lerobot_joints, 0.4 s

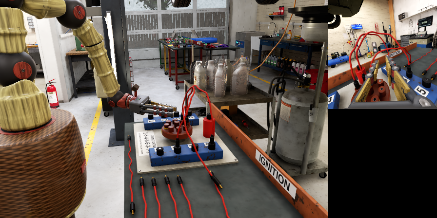R joints -49 4 90 68 -102 81 -10, 544 187 179, 89 -45 -9, -46 -88 -14, 22. Torso joints 335. Base. Camera 479 -814 548, 3 94 -34, 100 -5 -4
{"j1.pos": -49.2, "j2.pos": 3.8, "j3.pos": 89.8, "j4.pos": 67.9, "j5.pos": -101.8, "j6.pos": 80.8, "j7.pos": -10.1, "grip.pos": 17, "t1.pos": 335.4, "forward.pos": 0.0, "left.pos": 0.0, "turn_left.pos": 0.0}

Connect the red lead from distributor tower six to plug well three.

{"j1.pos": -46.8, "j2.pos": -6.6, "j3.pos": 86.1, "j4.pos": 71.9, "j5.pos": -80.2, "j6.pos": 81.6, "j7.pos": -4.5, "grip.pos": 20, "t1.pos": 335.4, "forward.pos": -0.1, "left.pos": 0.1, "turn_left.pos": 0.0}
